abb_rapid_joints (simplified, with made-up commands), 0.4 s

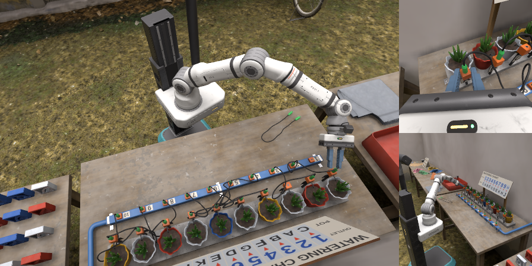R joints -31 51 61 -63 61 98, 801 235 153, 65 -53 -55, -62 -78 2, 24. Torso joints 407. Base. Camera 802 -364 969, -45 26 -85, 56 83 -5
MoveAbsJ [-30.6,51.0,61.1,-63.1,61.5,97.9], v10, fine, tool0;
g_MoveTo 23.5;
Set_torso [407.1];
Set_base [0.0,0.0,0.0];

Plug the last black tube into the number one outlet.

MoveAbsJ [-34.0,46.9,59.0,-44.3,71.3,92.0], v300, fine, tool0;
Set_base [0.2,0.0,0.0];
